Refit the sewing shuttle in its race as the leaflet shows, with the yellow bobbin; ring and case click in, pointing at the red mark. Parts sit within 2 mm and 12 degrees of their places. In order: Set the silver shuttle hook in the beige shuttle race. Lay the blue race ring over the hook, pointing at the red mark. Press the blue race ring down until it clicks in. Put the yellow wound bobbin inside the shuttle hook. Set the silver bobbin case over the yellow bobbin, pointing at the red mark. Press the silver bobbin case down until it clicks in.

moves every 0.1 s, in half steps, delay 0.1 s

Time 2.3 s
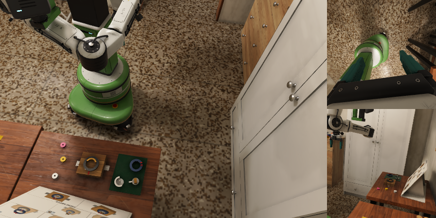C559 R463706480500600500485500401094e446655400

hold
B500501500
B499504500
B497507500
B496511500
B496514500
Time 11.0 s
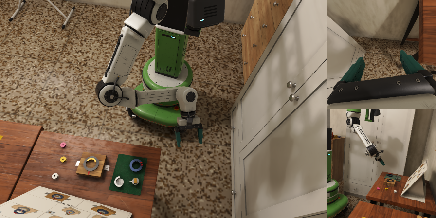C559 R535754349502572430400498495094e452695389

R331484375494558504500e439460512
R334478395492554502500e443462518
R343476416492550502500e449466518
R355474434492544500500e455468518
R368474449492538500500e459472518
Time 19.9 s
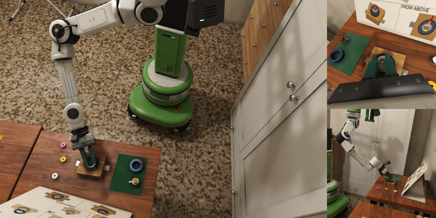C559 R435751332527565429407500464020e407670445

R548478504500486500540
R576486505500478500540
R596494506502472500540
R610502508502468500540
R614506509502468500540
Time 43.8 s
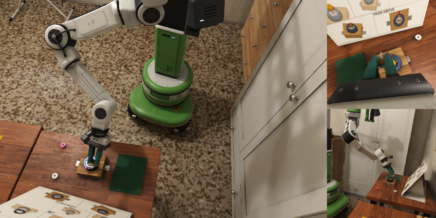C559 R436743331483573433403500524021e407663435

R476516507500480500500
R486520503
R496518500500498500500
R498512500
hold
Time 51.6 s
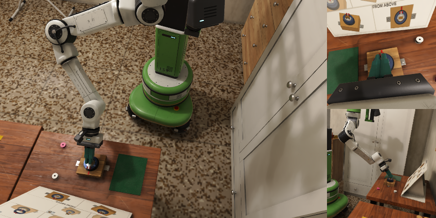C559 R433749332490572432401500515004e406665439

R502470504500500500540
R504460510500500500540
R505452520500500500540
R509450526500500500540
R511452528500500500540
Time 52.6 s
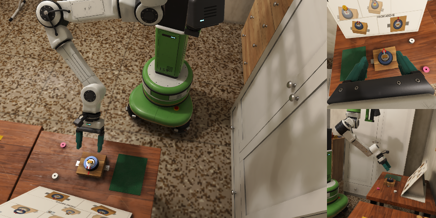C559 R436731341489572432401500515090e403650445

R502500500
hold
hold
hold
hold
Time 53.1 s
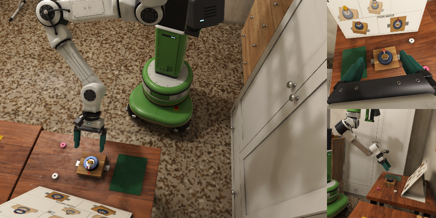C559 R436731341489572432401500515094e403650445

hold
hold
hold
hold
hold
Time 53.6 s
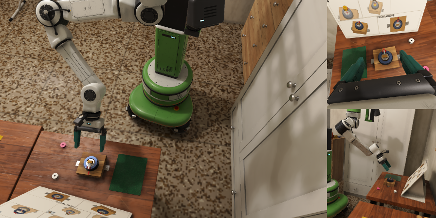C559 R436731341489572432401500515094e403650445

done
